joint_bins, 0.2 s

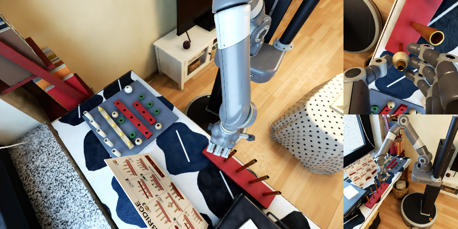R joints 23 36 44 122 -52 45 25, 493 117 141, -1 1 -100, 98 22 0, 30, tips 0 -27 176, 30 20 177, 0 26 178, -30 20 177. Torso joints 787. Base. Camera 792 99 831, -39 -30 -87, -55 83 -4

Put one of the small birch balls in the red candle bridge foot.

117 143 114 127 112 114 148 26 128 128 128 128 128 128 128 128 128 128 128 128 128 128 128 128
